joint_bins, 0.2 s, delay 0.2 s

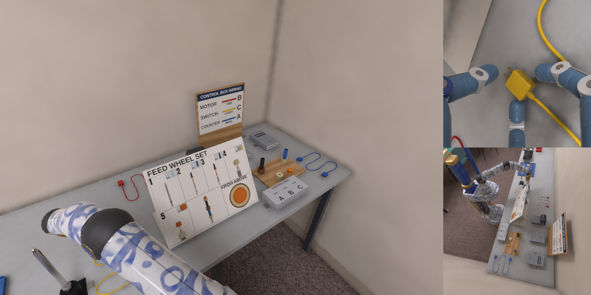R joints -27 67 2 57 -35 83 -44, 591 121 803, -5 -65 -76, 8 76 -65, 44, tips 0 -30 146, 26 14 146, -26 15 146. Torso joints 484. Base. Head -33 35. Camera 14 103 1527, 69 -45 -57, -55 -83 0

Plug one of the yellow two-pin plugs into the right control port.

128 129 128 127 128 128 128 78 128 130 128 127 129 128 130 129 128 128 128 128 128 128 128
